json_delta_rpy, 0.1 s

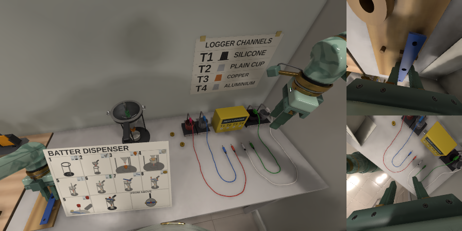R 395 -322 1205, 4 8 -100, 90 -45 0, 44. L 257 498 879, -47 -9 -88, 17 -99 1, 24. Base. Head 0 47. Camera 104 0 1536, 68 0 -73, -1 -100 0

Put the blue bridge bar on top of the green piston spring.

{"left": {"position": {"x": 10.1, "y": 1.4, "z": 13.8}, "rotation": {"roll": 0.0, "pitch": -0.2, "yaw": -0.7}, "grip": 0.19}}
